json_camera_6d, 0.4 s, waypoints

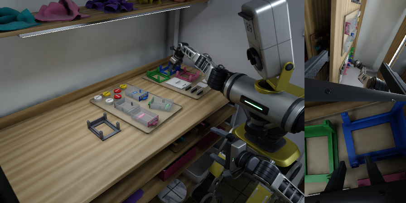R 143 -242 1684, -33 62 71, 65 -40 65, 40. L 237 161 863, -56 -29 78, -9 -91 -40, 110. Base. Camera 738, 1 -85 -53
{"right": {"position": [0.143, -0.242, 1.684], "rotation": [-0.687, -0.673, 0.274, 0.649, -0.399, 0.647], "gripper": 0.040}, "left": {"position": [0.237, 0.161, 0.863], "rotation": [-0.825, 0.294, -0.482, -0.089, -0.911, -0.403], "gripper": 0.110}, "base": [0.000, 0.000, 0.000]}

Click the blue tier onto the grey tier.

{"right": {"position": [0.143, -0.233, 1.689], "rotation": [-0.687, -0.673, 0.273, 0.649, -0.400, 0.647], "gripper": 0.040}, "left": {"position": [0.237, 0.161, 0.863], "rotation": [-0.825, 0.294, -0.482, -0.088, -0.911, -0.403], "gripper": 0.110}, "base": [0.000, 0.000, 0.000]}
